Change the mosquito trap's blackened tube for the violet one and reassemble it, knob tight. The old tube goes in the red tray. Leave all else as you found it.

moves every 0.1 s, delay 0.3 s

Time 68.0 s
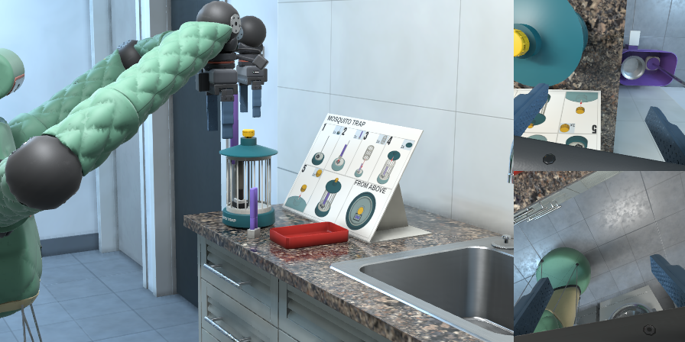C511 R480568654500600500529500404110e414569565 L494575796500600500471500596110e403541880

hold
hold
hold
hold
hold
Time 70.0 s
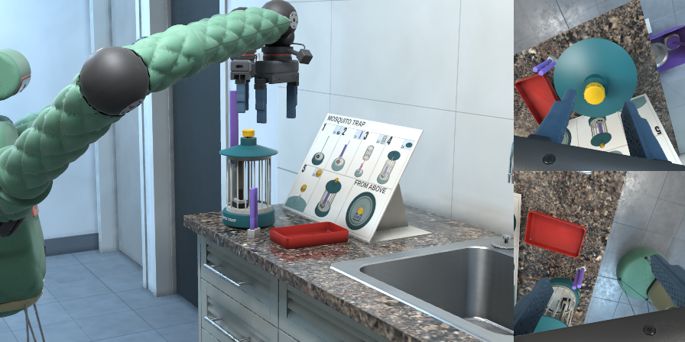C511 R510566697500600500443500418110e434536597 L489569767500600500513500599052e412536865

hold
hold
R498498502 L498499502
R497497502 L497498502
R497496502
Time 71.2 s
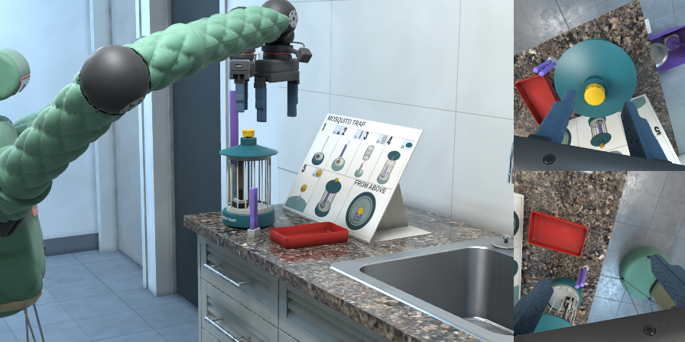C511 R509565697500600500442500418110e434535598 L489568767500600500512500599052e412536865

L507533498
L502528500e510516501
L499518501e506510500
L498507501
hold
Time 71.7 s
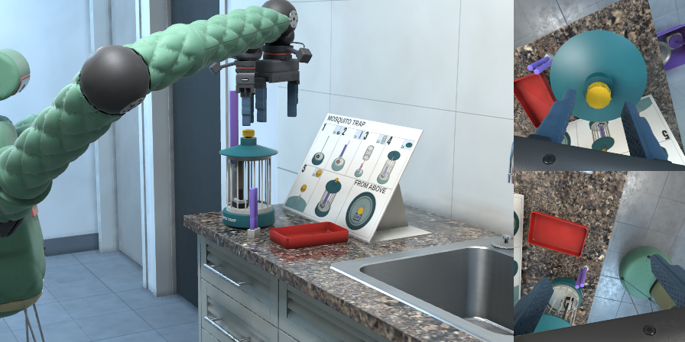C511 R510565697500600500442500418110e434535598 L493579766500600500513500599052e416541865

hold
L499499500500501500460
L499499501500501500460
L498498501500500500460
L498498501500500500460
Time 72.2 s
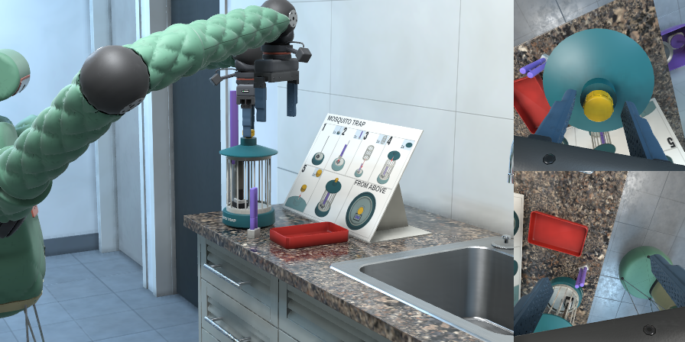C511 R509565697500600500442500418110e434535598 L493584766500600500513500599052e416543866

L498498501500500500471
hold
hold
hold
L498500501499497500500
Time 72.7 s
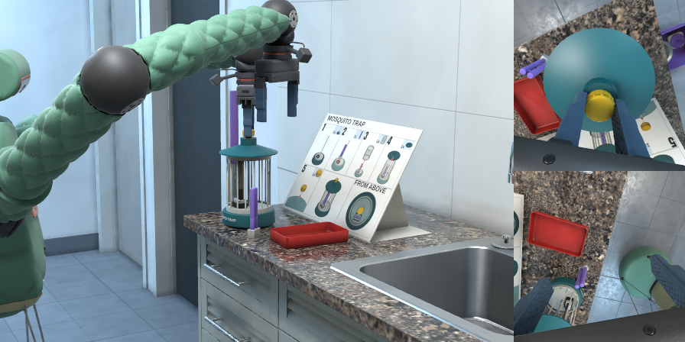C511 R510565697500600500442500418110e434535598 L493584766500600501513499599029e417543866

L498501501499493500500
L498502501500488500500
L499502501500482500500
L499502501500472500500e499492494
L498501501500463500500
L498501501500453500500e495485492
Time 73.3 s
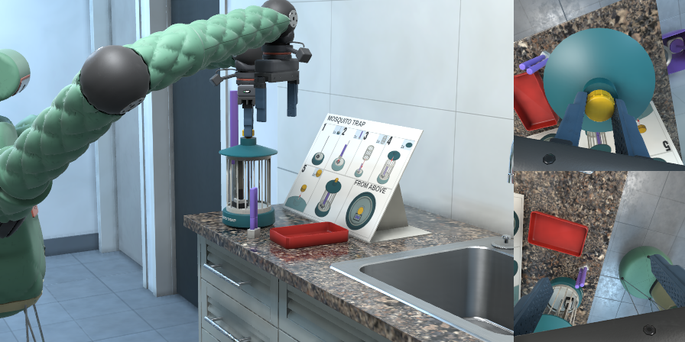C511 R509565697500600500442500418110e434535598 L493584766500600500504500600029e416543866

L498500501500446500500
L498500501500442500500e492479488
L498499501500439500500
L499499501500439500500e491476483
L499499500500439500500
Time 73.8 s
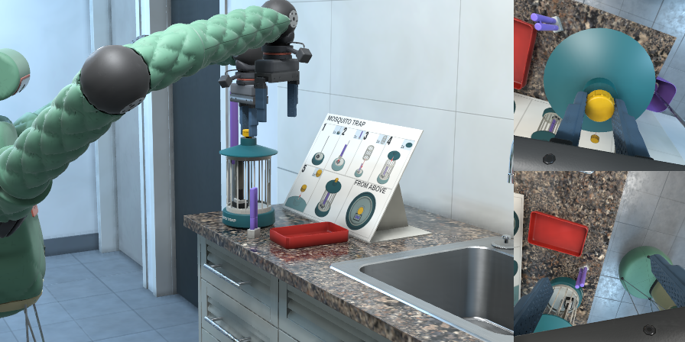C511 R509565697500600500442500418110e434535598 L493584766500600500437500578029e412534864

L499499500501439500500e490475479
L499499501501440500500
L499499500500440500500e489475476
L499499501500439500500
L499499501501440500500e489475471
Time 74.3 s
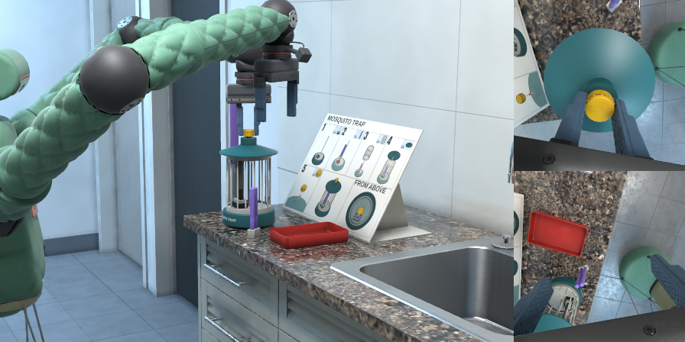C511 R509565698500600500442500418110e434535598 L493584766500600500403500478029e404520857

L499499501501439500500
L499499501501439499500e488476464
L499499501501439499500e487476461
L500499501501439500500e488477457
L500499501501440500500
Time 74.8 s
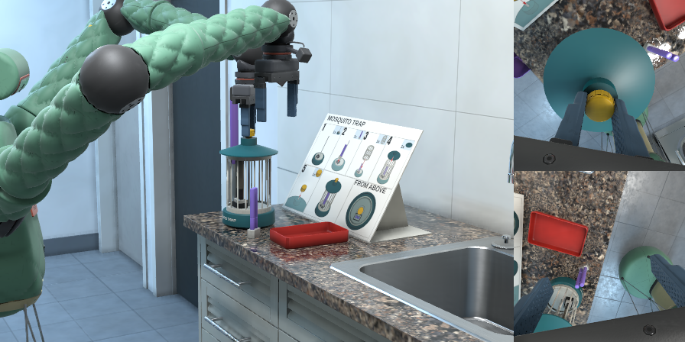C511 R509565697500600500442500418110e435535598 L493584766500600500487499401029e393502841

L499499501501440500500e490482453
L499499502501440500500
L499499502500440500500e491486447
L499499502500443500500
L499499501501463500500
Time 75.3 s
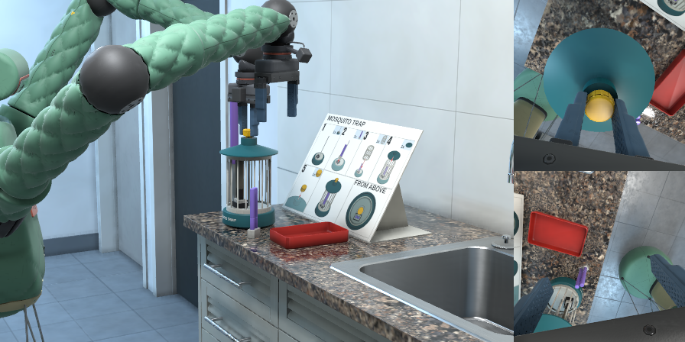C511 R509565697500600500442500418110e435535599 L493584766500600500577500436029e385492824

hold
hold
hold
hold
hold
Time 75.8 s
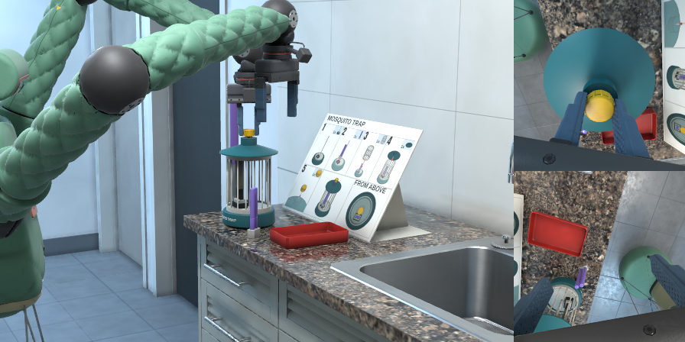C511 R509565697500600500442500418110e435535599 L493584766500600500600500508029e379486805

L498500500501500500513
hold
L498499501500501500500
hold
hold
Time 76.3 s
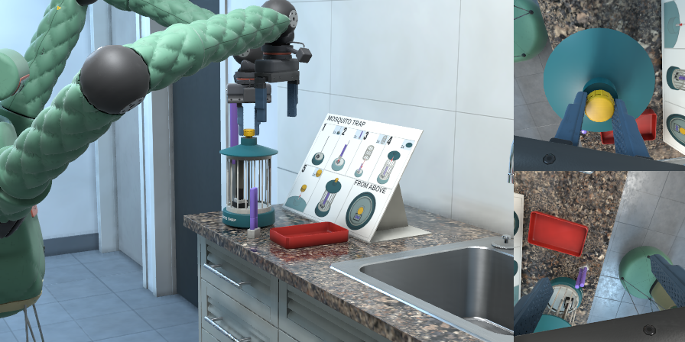C511 R509565697500600500442500418110e435535599 L493584766500600500600500508033e379486805

L498498500500518500500
L498499500500542500500
L499499502500556500500
L499499502500561500500e526523546
L499499501500560500500
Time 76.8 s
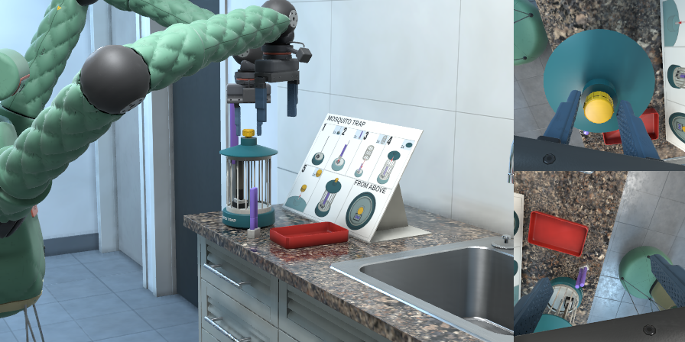C511 R509565697500600500442500418110e435535599 L493584766500600500600500498042e379486807

L498498500500561500500e526527540
L498498500500560500500
L498498500499561500500e527530535
L499499501499561500500
L499499501500561500500e526532528
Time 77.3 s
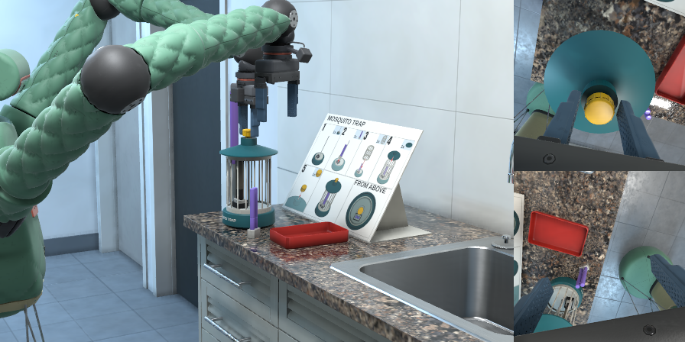C511 R510565698500600500442500418110e434535599 L493584766500600501545501411042e388496832

L498500501500561500500
L498498500500560500500e524533522
L498498501500560500500e523531518
L498498500500561500500
L498499501500560500500e523532515
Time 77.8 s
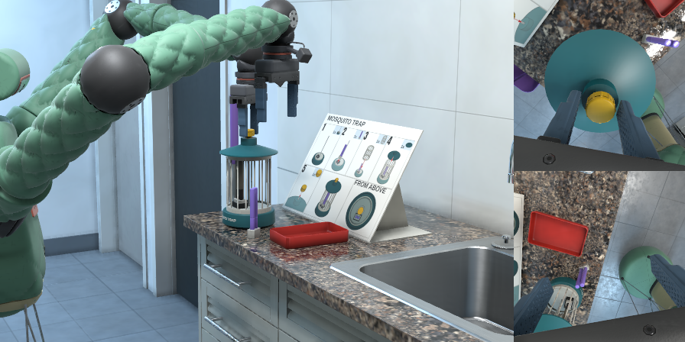C511 R510565698500600500442500418110e434535598 L493584766500600500439500421042e399511850

L499500501500561500500
L499499501500561500500e521531510
L499499501500562501500
L498498500500560501500e519529506
L498499500500559500500
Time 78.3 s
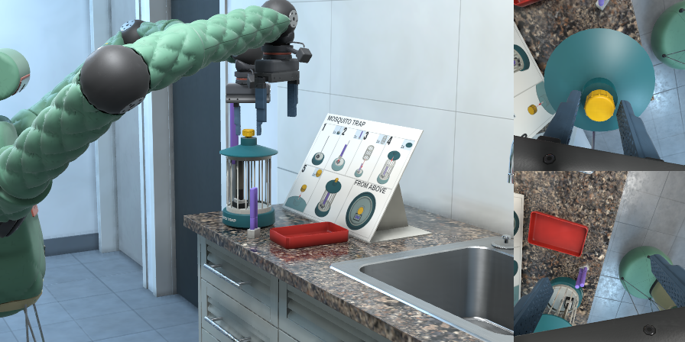C511 R509565697500600500442500418110e434535598 L493584766501600501402501519042e407526860

L498498500500558500500e517527504
L498499501500558500500
L499498501500545500460e514521501
L499499501500522500460
L498498500500506500460
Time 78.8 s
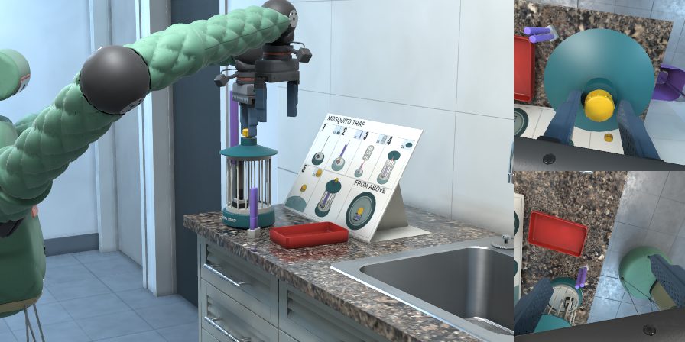C511 R509565697500600500442500418110e434535598 L493584766500600500472500596042e415539865

L498499500500500500468
L498499501
hold
L498499501500487500500
L498500501500465500500e497490494
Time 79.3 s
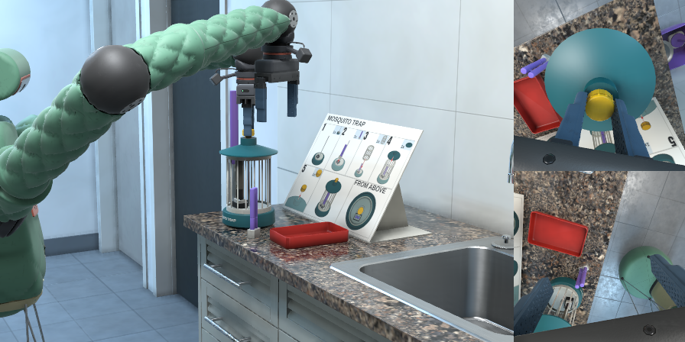C511 R509565697500600500442500418110e434535598 L493584766500600500513499599029e417544866

L498500501499448500500
L498500501499442500500e493482491
L498500501500442500500
L498500501500439500500e491478487
L498500501500438500500
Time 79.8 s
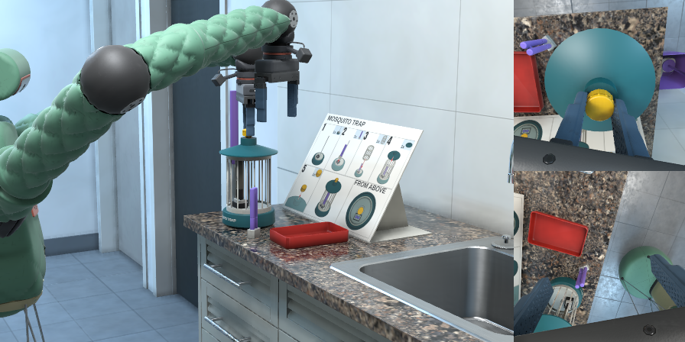C511 R509565697500600500442500418110e434535598 L493584766500600500470500595029e414539865

L498500500500438500500e491476483
L499500500500439500500
L499500500500438500500e490474479
L499500500500438500500
L499500500500439500500e489475475
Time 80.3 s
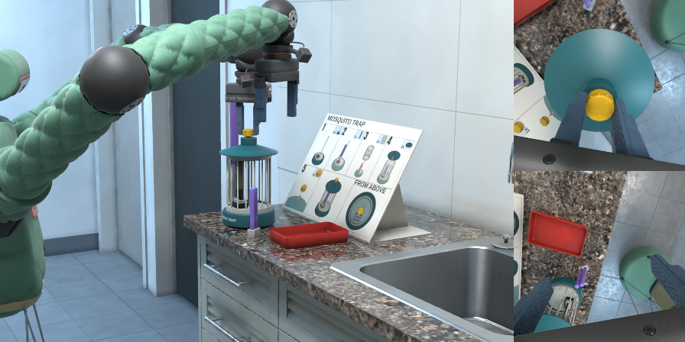C511 R509565697500600500442500418110e434535598 L493584766500600500402500518029e407526860

L499500501500440500500
L499500501501439500500e489475470
L500500501501440500500
L500500501500439500500e489476464
L499500501500438500500
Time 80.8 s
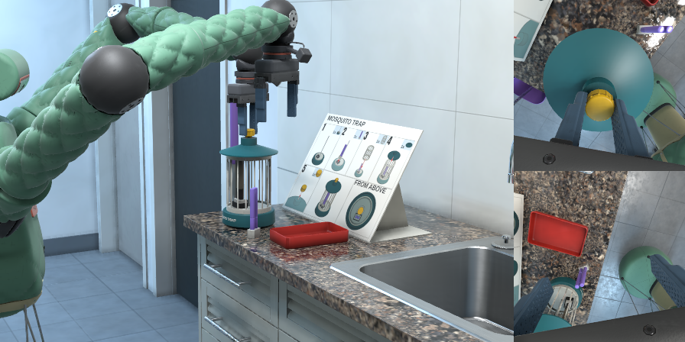C511 R509565697500600500442500418110e434535598 L493584766500600499442500418029e398511850

L499500501501439500500e489477458
L499500501501439500500
L499500502501439500500e490481452
L499500502501439500500
L499500502501440500500e492487446
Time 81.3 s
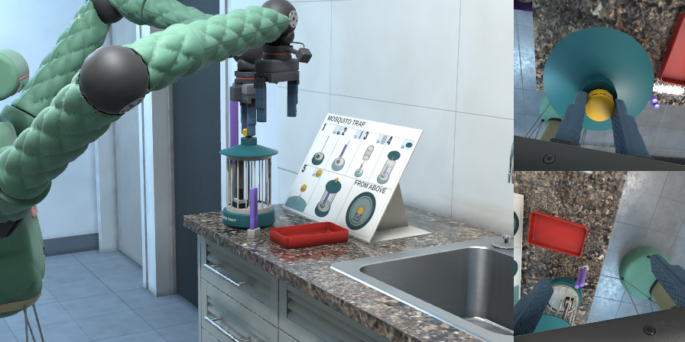C511 R509565697500600500442500418110e435535599 L493584766500600499548499412029e389497833

L499500502501449500500
L499500502501471500500
hold
hold
hold
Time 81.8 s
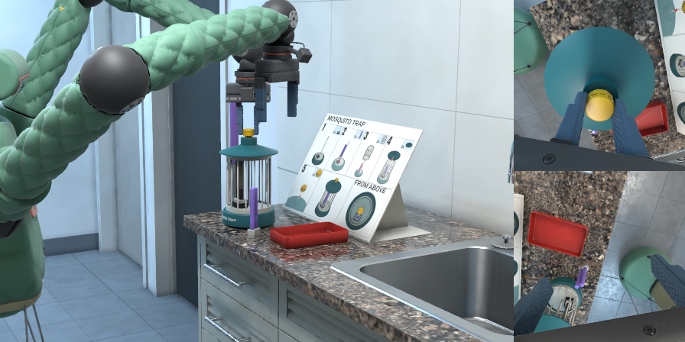C511 R509565697500600500442500418110e435535599 L493584766500600500600500500029e379487809

hold
hold
L499500501500501500513
hold
hold
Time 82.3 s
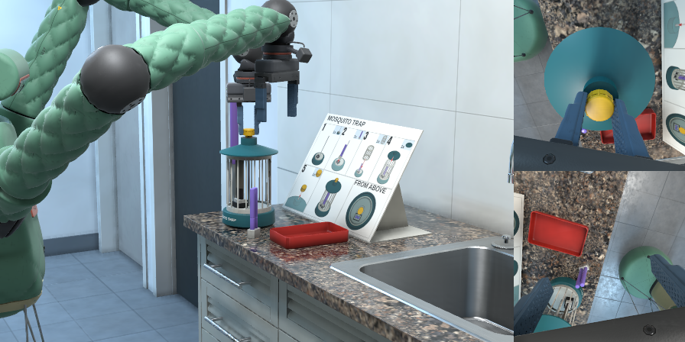C511 R510565698500600500442500418110e435535599 L493584766500600500600500508029e379486807

hold
L498499501500505500500
L497498500500525500500
L497498500500547500500e521515534
L499499502500558500500
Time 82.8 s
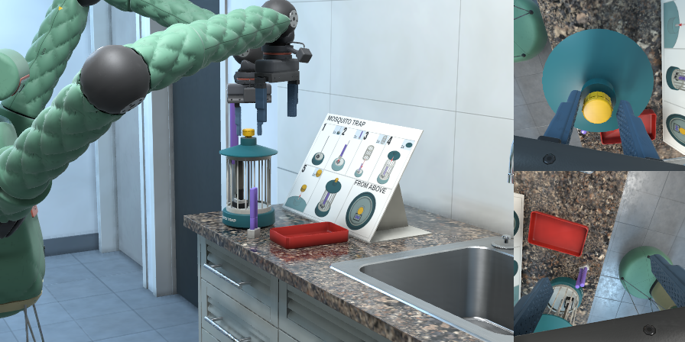C511 R510565698500600500442500418110e435535599 L493584766500600500600500508042e379486807

L499499501500562499500
L499499501500561500500e527527542
L498498500500560500500
L498498499500561500500e527530535
L498499500500561500500
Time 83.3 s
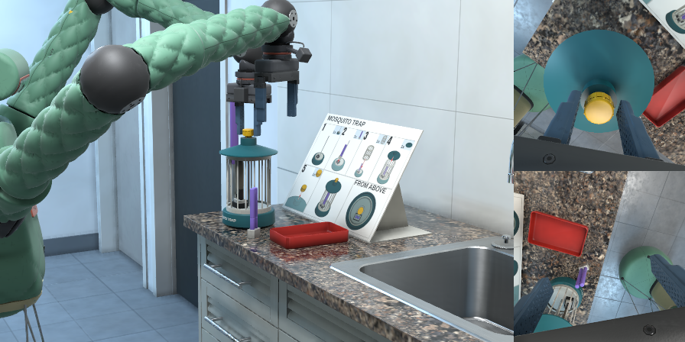C511 R510565698500600500442500418110e435535599 L493584766500600500575500434042e385493826

L498499501500560500500e526531529
L499499501499560500500
L499499501500561500500e525533523
L498500501500561500500
L498498500500560500500e523531517
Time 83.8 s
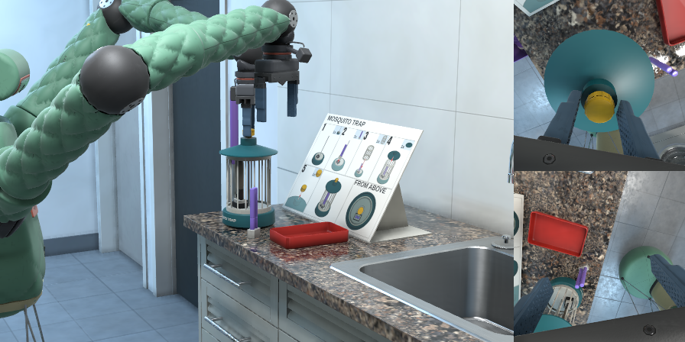C511 R510565697500600500442500418110e434535598 L493584766500600500463500407042e397509848

L498498500500560500500
L498498501500561500500e522531513
L499500501500560500500
L499499501500560500500e521531509
L498499501500560501500
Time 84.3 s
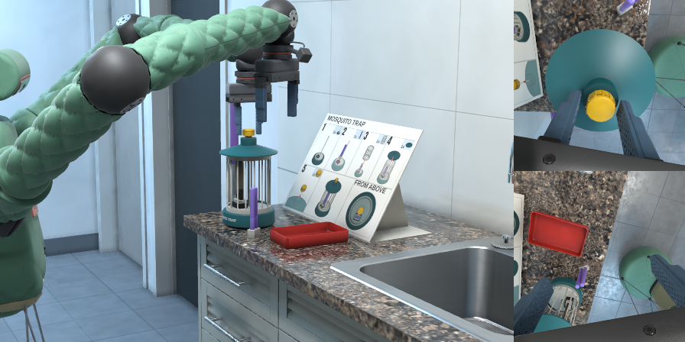C511 R510565697500600500442500418110e434535598 L493583766500600500402501482042e405521858

L498498500500560501500e519528505
L499499500500558500500
L498499500500558500500e517526503
L498499501500556500460
L498498501500538500460
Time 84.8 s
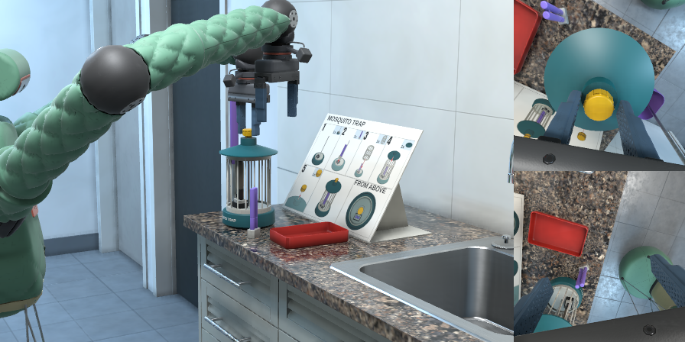C511 R510565698500600500442500418110e434535598 L493584766500600500440500580042e413536864

L499499501500516500460
L499499501500503500464
L498499501500498500500
L498500501500481500500e499494495
L499500501500458500500
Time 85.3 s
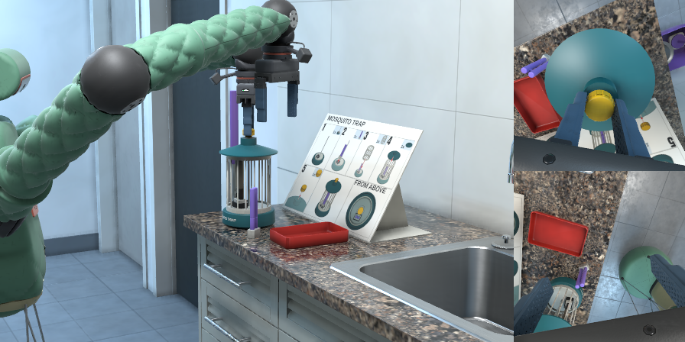C511 R510565698500600500442500418110e434535598 L493583766500600500513500599029e418545867

L499500501500445500500e494483492
L499500501500441500500
L499500501500440500500e492479489
L499500501500441500500
L499500501500439500500e490477485
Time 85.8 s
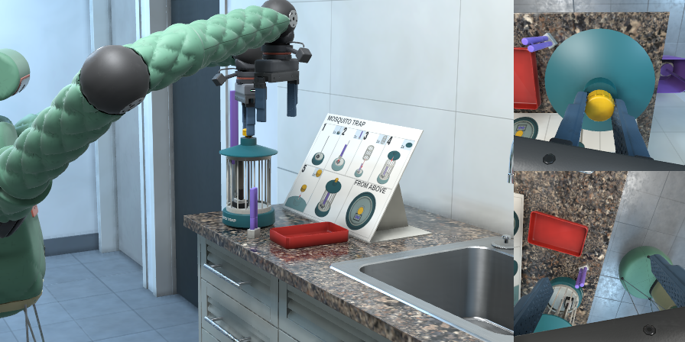C511 R509565697500600500442500418110e434535598 L493584766500600500465500593029e414539865

L499500501500439500500
L499500501501439500500e490475482
L499500501501439500500
L499500501501439500500e489474477
L499500501500439500500
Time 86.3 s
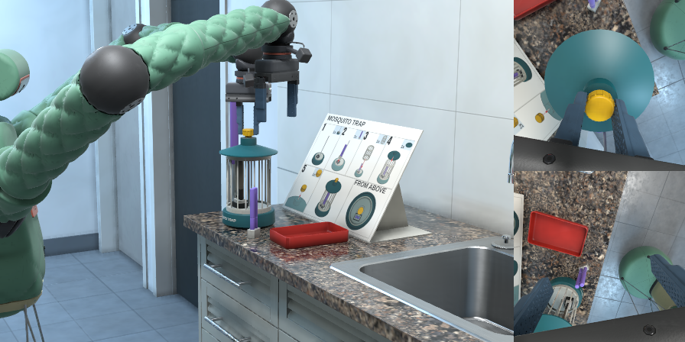C511 R509565697500600500442500418110e434535599 L493583766500600499400500510029e407526860

L499500501500439500500e488474473
L499500501501439500500
L499500501501438500500e488474466
L500500501501440500500
L500500501501440500500e488477461
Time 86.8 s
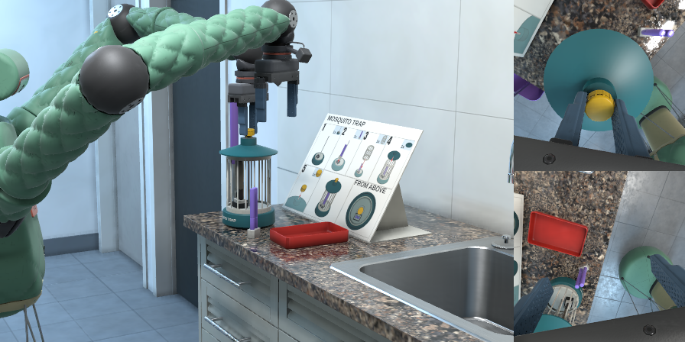C511 R509565697500600500442500418110e434535598 L493583766500600499446499416029e398511850

L499500501501439500500
L499500501501438500500
L499500501501439500500e489480451
L499500502501440500500
L499500501501440500500
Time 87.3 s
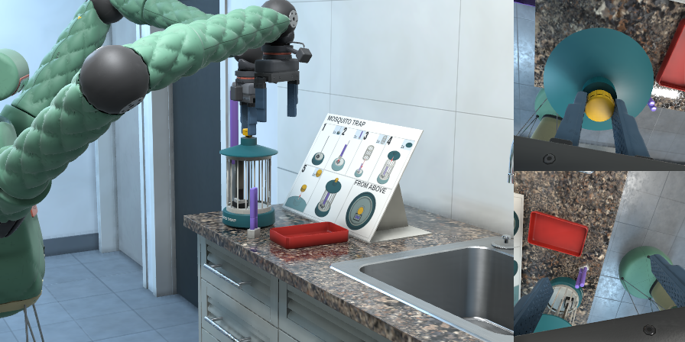C511 R509565697500600500442500418110e435535599 L493583766500600499554499416029e388497833

L499500502501455500500
L499500502501480500500
hold
hold
hold
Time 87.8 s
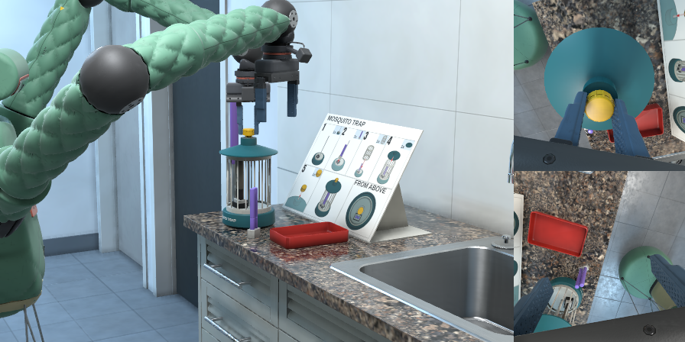C511 R509565697500600500442500418110e435535599 L493583766500600500600500503029e380487810

hold
L498501500501500500513
hold
L499500501500501500500
hold
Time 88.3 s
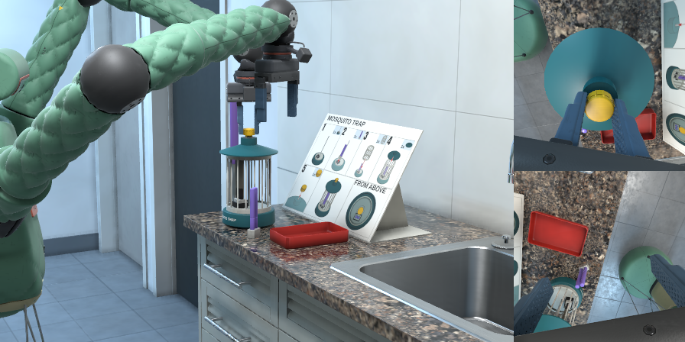C511 R509565698500600500442500418110e435535599 L493583766500600500600500508029e379487809

L498497500500510500500e510506503
L497498499500532500500
L498499500500552500500
L499499503500560500500e526522546
L499499503500561500500
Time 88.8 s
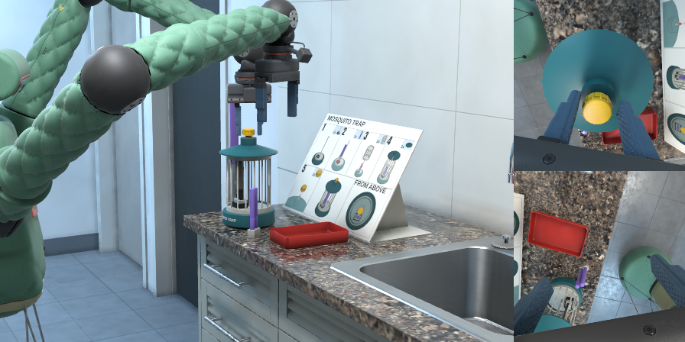C511 R510565698500600500442500418110e435535599 L493584766500600500600500502042e380487810

L498498500500560499500e526526538
L498498499500561500500
L498498499500559500500e527530533
L499499501499561500500
L499499502499560500500e525532528
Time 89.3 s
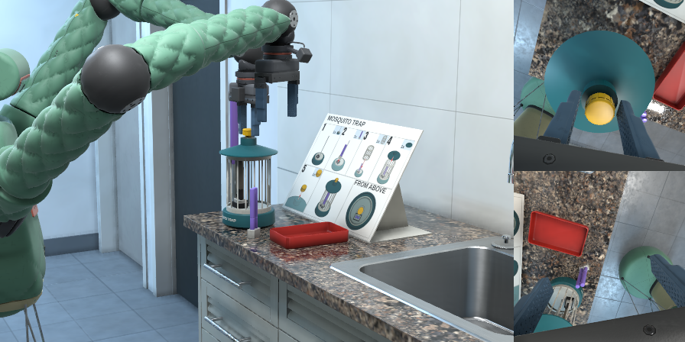C511 R510565698500600500442500418110e435535599 L493584766500600500552500415042e388496833

L499499502500561500500
L498498500500560500500e525532520
L498499500500560500500
L498499500500561500500e524532516
L498499501500561500500
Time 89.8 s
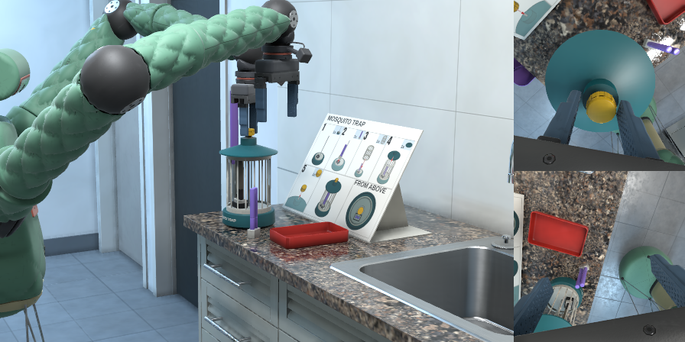C511 R510565698500600500442500418110e434535598 L493584766500600500446500416042e398511850

L498498500500560500500e522531511
L499499501500561500500
L499499501500561500500e520530508
L498499501500560500500
L498498500500560500500e519528504
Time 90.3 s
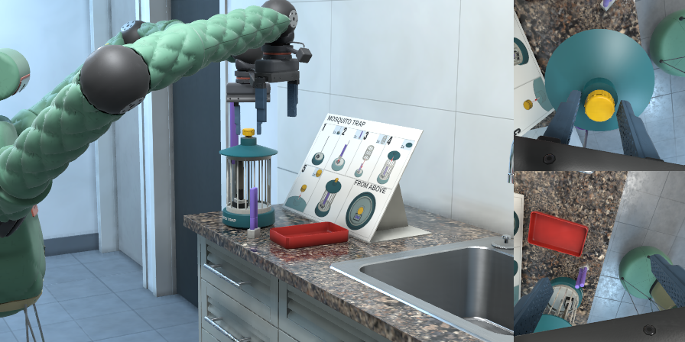C511 R509565697500600500442500418110e434535598 L493584766500600500401500511042e407526860

L498499500500559500500
L498499501500558500500e517527502
L499499501500552500460
L499498501500531500460
L498499501501511500464
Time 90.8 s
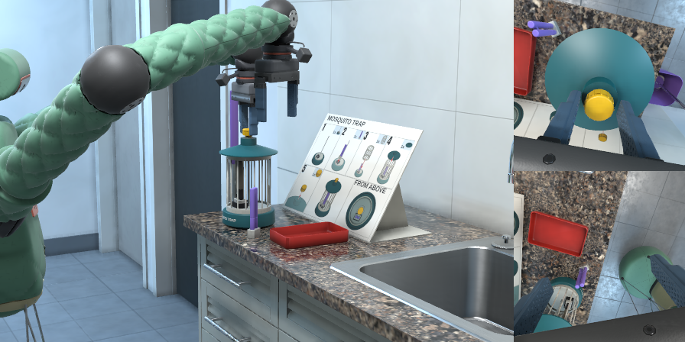C511 R509565697500600500442500418110e434535598 L493583766500600500465500594042e415540866

L498499501
L498499501500494500500
L498499501500473500500e499491494
L498500501500453500500
L498500501500442500500e493480491
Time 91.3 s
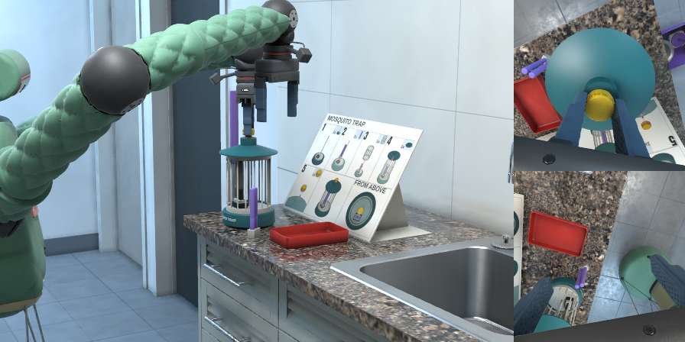C511 R509565697500600500442500418110e434535598 L493583766500600500514500599029e418546867

L498500501500442500500
L498500501500440500500e492478488
L498500501500440500500
L498500501500438500500e491477485
L499500501500438500500e490476483
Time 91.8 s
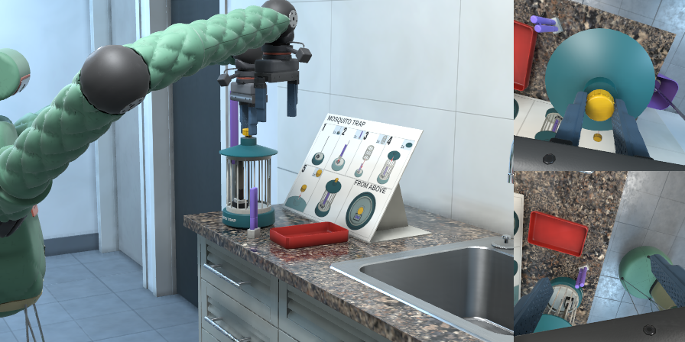C511 R509565697500600500442500418110e434535598 L493583766500600500440500580029e413536864

L499500500500439500500
L499500500500438500500e490476480
L499500501500438500500
L499500501500440500500e489475476
L500500501500440500500
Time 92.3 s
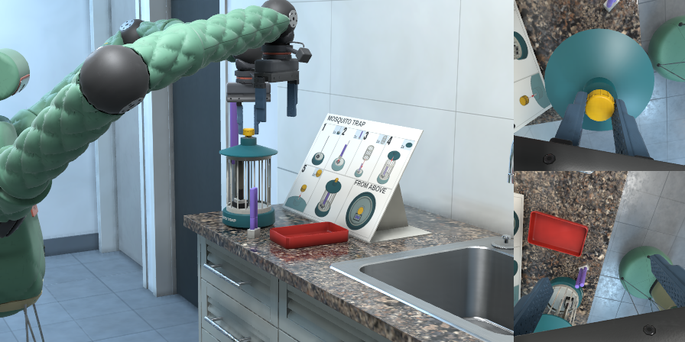C511 R509565697500600500442500418110e434535598 L493583766500600500402500482029e405523858

L500500501500438500500e488475470
L499500501500439500500
L499500501500438499500e488475464
L500500501501440500500
L500500501501438500500e489477457
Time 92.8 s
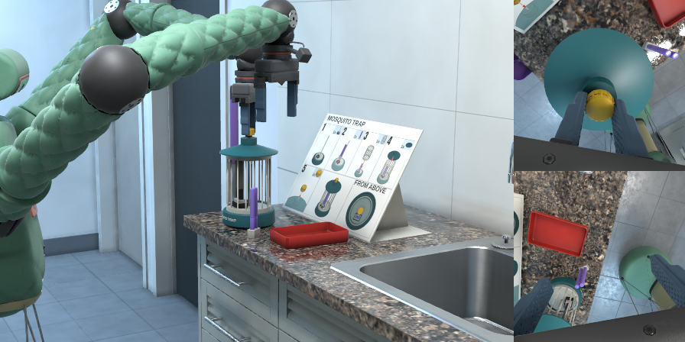C511 R509565697500600500442500418110e434535598 L493583766500600500473500404029e396508847

L499500501500438500500
L499500501500440500500e489482453
L499498502501439500500
L499496502501441500500
L499495501500462499500
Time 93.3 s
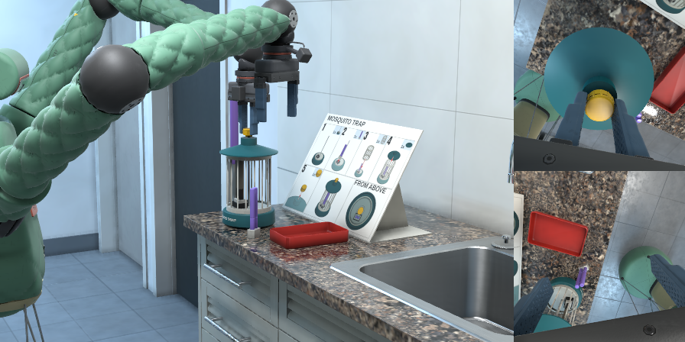C511 R509565697500600500442500418110e435535599 L493583766500600499582500443029e385492823

L499496502500485499500
hold
hold
hold
L498497500
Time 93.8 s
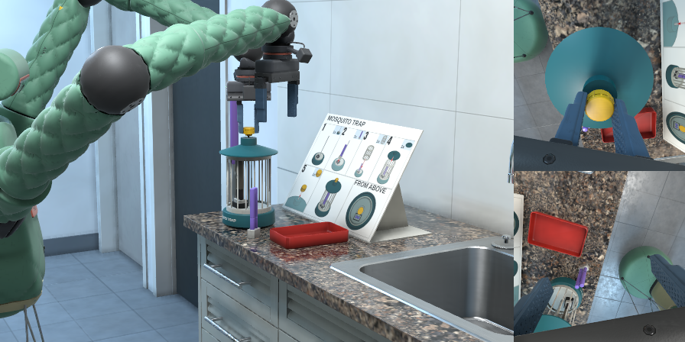C511 R510565697500600500442500418110e435535599 L493582766500600500600500508029e379487810

L498489501501501500500e509505506
L500482506500503500500e512509521
L504488524500508500500e520519549
R498498504500500500460 L509502543500513500500e528532572
R497499513500500500460 L512516554499517500500e535547587
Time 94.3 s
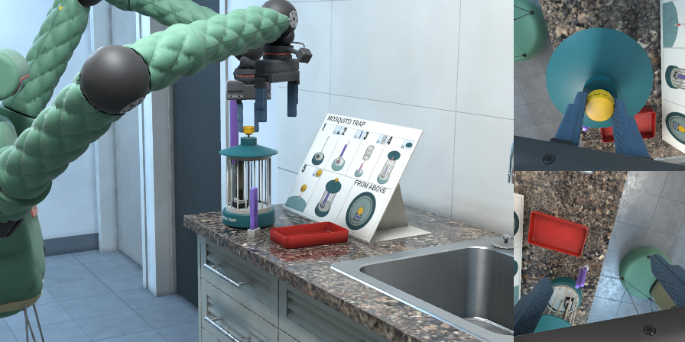C511 R510565697500600500442500418110e435535599 L493581766500600500600500508029e379487811

R494499525500500500460 L512526553499519500500e536558586
R489498540500499500464 L511533550500521500500e532558573
R485497552 L509537543501522500500e524545547
R482496559 L506543535501523500500e520537532
R482497560500500500500 L504549527500523499500e519535525
